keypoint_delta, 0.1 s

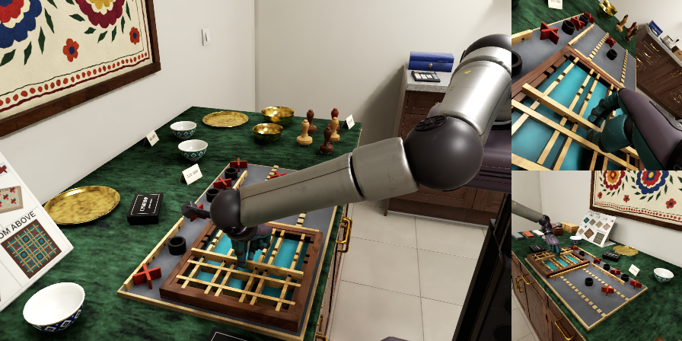R -27 582 696, -2 100 2, 32 -1 95, 10, tips 15 33 124, 24 57 126, 7 58 125, -10 43 56, -22 41 55. Base. Camera 643, 0 46 89, 100 1 0

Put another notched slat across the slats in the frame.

R496484493501499492504500501t500501500i500504500m500503500r500500503l501500501 B500500500
